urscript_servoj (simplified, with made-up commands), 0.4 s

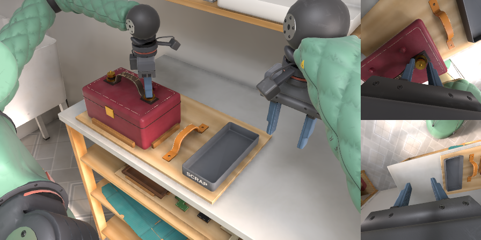R joints 123 73 -86 125 -60 113 -130, 503 -381 312, 0 0 -100, -16 99 0, 50. L joints 109 43 -86 131 111 -93 -127, 522 84 173, 0 0 -100, -58 -81 0, 32. Torso joints 474. Camera 61 -595 708, 51 59 -63, 75 -66 -1
right: servoj([2.1525, 1.2734, -1.4958, 2.1790, -1.0431, 1.9681, -2.2771])
right: rq_move(138)
left: servoj([1.9005, 0.7468, -1.5065, 2.2802, 1.9338, -1.6306, -2.2111])
left: rq_move(181)
set_torso([0.474])

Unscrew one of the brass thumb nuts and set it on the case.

left: servoj([1.8518, 0.7432, -1.4548, 2.2794, 1.9184, -1.6666, -2.6458])
left: rq_move(250)
